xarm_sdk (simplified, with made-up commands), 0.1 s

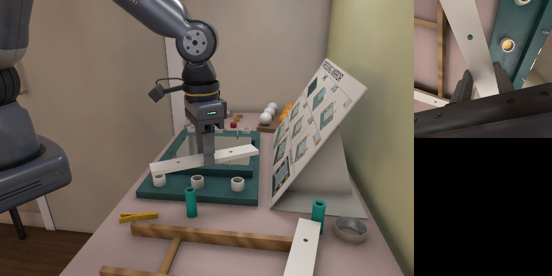R 323 -378 125, 0 -1 -100, 51 86 -1, 37. Base. Camera -58 -734 375, 68 63 -37, 66 -75 -5
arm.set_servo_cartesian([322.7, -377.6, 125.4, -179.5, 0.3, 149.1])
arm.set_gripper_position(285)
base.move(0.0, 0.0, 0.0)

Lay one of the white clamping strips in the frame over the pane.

arm.set_servo_cartesian([354.1, -348.0, 125.7, -179.5, 0.4, 137.7])
arm.set_gripper_position(209)
base.move(0.0, -0.1, 0.0)
